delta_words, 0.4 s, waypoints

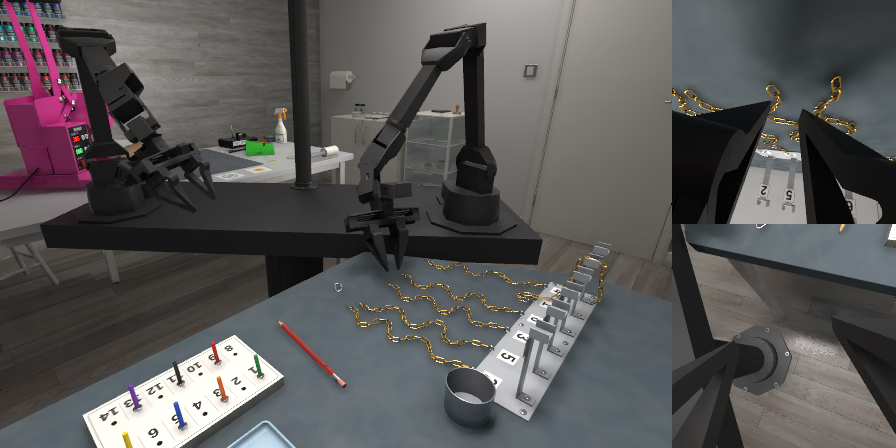R -254 219 662, 57 82 -11, -23 2 -97, 66. L 108 342 641, 19 79 -58, 95 0 31, 21. Camera 1180, 0 37 93, 100 0 0

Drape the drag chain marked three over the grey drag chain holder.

R right 0 tipaway 0 L left 6 down 23 near 17 ccw 8 close 1
